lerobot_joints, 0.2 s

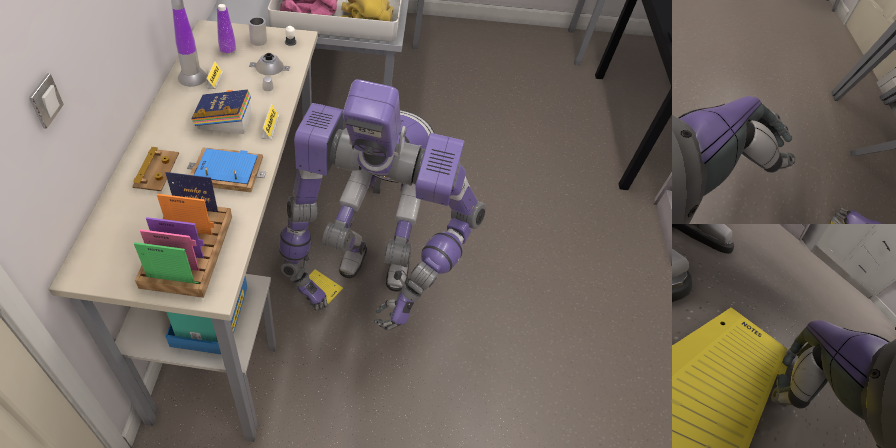R joints 47 13 -32 18 -57 39 23, 250 -171 -5, 1 2 -100, 31 95 2, 8, tips 17 27 106, 19 57 107, 6 43 69, -10 41 61. L joints 18 22 -10 121 27 -54 54, 401 107 296, -7 -68 -73, -87 -31 38, 18, tips 15 -30 124, 23 -63 126, 6 -63 125, -10 -40 66. Torso joints 15. Base. Camera 1440 268 2012, -61 -19 -77, -31 95 2
{"right_j1.pos": 46.6, "right_j2.pos": 12.9, "right_j3.pos": -31.8, "right_j4.pos": 18.4, "right_j5.pos": -56.7, "right_j6.pos": 38.6, "right_j7.pos": 23.4, "right_grip.pos": 9, "right_thumb_x.pos": 17.2, "right_thumb_y.pos": 27.1, "right_thumb_z.pos": 105.6, "right_index_x.pos": 18.6, "right_index_y.pos": 57.3, "right_index_z.pos": 106.8, "right_middle_x.pos": 6.4, "right_middle_y.pos": 43.5, "right_middle_z.pos": 69.2, "right_ring_x.pos": -9.7, "right_ring_y.pos": 41.2, "right_ring_z.pos": 61.3, "left_j1.pos": 18.3, "left_j2.pos": 21.7, "left_j3.pos": -9.8, "left_j4.pos": 120.7, "left_j5.pos": 27.0, "left_j6.pos": -53.6, "left_j7.pos": 53.8, "left_grip.pos": 19, "left_thumb_x.pos": 14.7, "left_thumb_y.pos": -30.0, "left_thumb_z.pos": 124.3, "left_index_x.pos": 23.3, "left_index_y.pos": -63.2, "left_index_z.pos": 125.7, "left_middle_x.pos": 6.2, "left_middle_y.pos": -63.1, "left_middle_z.pos": 125.4, "left_ring_x.pos": -9.9, "left_ring_y.pos": -40.1, "left_ring_z.pos": 66.3, "t1.pos": 14.7, "forward.pos": 0.0, "left.pos": 0.0, "turn_left.pos": 0.0}

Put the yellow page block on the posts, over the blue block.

{"right_j1.pos": 47.5, "right_j2.pos": 12.9, "right_j3.pos": -35.6, "right_j4.pos": 16.8, "right_j5.pos": -51.7, "right_j6.pos": 38.5, "right_j7.pos": 21.6, "right_grip.pos": 6, "right_thumb_x.pos": 16.5, "right_thumb_y.pos": 27.8, "right_thumb_z.pos": 105.0, "right_index_x.pos": 19.0, "right_index_y.pos": 53.1, "right_index_z.pos": 105.6, "right_middle_x.pos": 6.3, "right_middle_y.pos": 43.5, "right_middle_z.pos": 69.1, "right_ring_x.pos": -9.7, "right_ring_y.pos": 41.2, "right_ring_z.pos": 61.2, "left_j1.pos": 18.4, "left_j2.pos": 21.7, "left_j3.pos": -9.8, "left_j4.pos": 120.7, "left_j5.pos": 27.0, "left_j6.pos": -53.6, "left_j7.pos": 53.8, "left_grip.pos": 19, "left_thumb_x.pos": 14.8, "left_thumb_y.pos": -29.9, "left_thumb_z.pos": 124.3, "left_index_x.pos": 23.3, "left_index_y.pos": -63.2, "left_index_z.pos": 125.7, "left_middle_x.pos": 6.1, "left_middle_y.pos": -62.9, "left_middle_z.pos": 125.4, "left_ring_x.pos": -9.9, "left_ring_y.pos": -40.1, "left_ring_z.pos": 66.4, "t1.pos": 14.6, "forward.pos": 0.0, "left.pos": 0.1, "turn_left.pos": 0.0}
